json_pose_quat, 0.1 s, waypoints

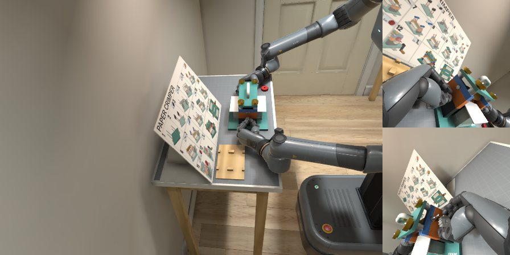R 515 -201 856, 5 100 -8, 97 -6 -24, 31, tips 17 22 123, 26 70 124, 6 70 124, -14 43 57. L 521 -18 856, -7 -99 -14, -100 7 0, 0, tips 16 -38 124, 24 -49 124, 6 -50 124, -13 -40 63. Base. Camera 564 774 1609, 17 -70 -69, -99 -10 -14
{"right": {"position": [0.515, -0.201, 0.856], "rotation": [0.524, -0.591, -0.439, -0.428], "gripper": 0.031, "thumb": [0.017, 0.022, 0.123], "index": [0.026, 0.070, 0.124], "middle": [0.006, 0.070, 0.124], "ring": [-0.014, 0.043, 0.057]}, "left": {"position": [0.521, -0.018, 0.856], "rotation": [0.479, 0.516, -0.552, 0.448], "gripper": 0.000, "thumb": [0.016, -0.038, 0.124], "index": [0.024, -0.049, 0.124], "middle": [0.006, -0.050, 0.124], "ring": [-0.013, -0.040, 0.063]}, "base": [0.000, 0.000, 0.000]}

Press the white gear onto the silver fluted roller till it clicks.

{"right": {"gripper": 0.036, "thumb": [0.017, 0.020, 0.123], "index": [0.025, 0.072, 0.124], "middle": [0.006, 0.073, 0.124], "ring": [-0.013, 0.041, 0.064]}, "left": {"position": [0.522, -0.018, 0.856], "thumb": [0.016, -0.042, 0.123], "index": [0.024, -0.050, 0.124], "middle": [0.006, -0.049, 0.124]}, "base": [0.000, 0.000, -0.001]}
